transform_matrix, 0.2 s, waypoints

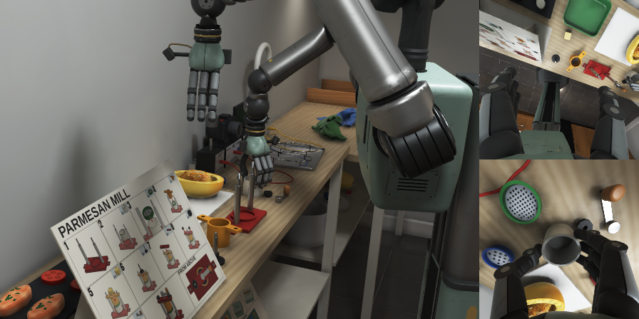R 380 -531 46, -1 2 -100, -72 70 2, 54, tips 0 -33 144, 23 31 146, 0 38 147, -23 31 146. L 481 -64 376, 0 0 -100, 0 -100 0, 126, tips 0 76 145, 23 -74 147, 0 -74 147, -23 -74 147. Base. Camera 324 1318 697, 5 -95 -30, -100 -7 5
right matrix: -0.697 -0.717 -0.006 0.380 -0.717 0.697 0.021 -0.531 -0.011 0.019 -1.000 0.046; gripper: 0.054; thumb: 0.000 -0.033 0.144; index: 0.023 0.031 0.146; middle: 0.000 0.038 0.147; ring: -0.023 0.031 0.146
left matrix: 1.000 0.000 -0.003 0.481 0.000 -1.000 0.002 -0.064 -0.003 -0.002 -1.000 0.376; gripper: 0.126; thumb: 0.000 0.076 0.145; index: 0.023 -0.074 0.147; middle: 0.000 -0.074 0.147; ring: -0.023 -0.074 0.147
base: 0.000 0.000 0.000

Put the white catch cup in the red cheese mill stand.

right matrix: -0.697 -0.717 -0.005 0.381 -0.717 0.697 0.021 -0.529 -0.011 0.018 -1.000 0.097; gripper: 0.039; thumb: 0.000 -0.017 0.140; index: 0.023 0.023 0.145; middle: 0.000 0.020 0.144; ring: -0.023 0.024 0.145
left matrix: 1.000 0.000 -0.002 0.481 0.000 -1.000 0.001 -0.063 -0.002 -0.001 -1.000 0.376
base: 0.000 -0.001 0.001
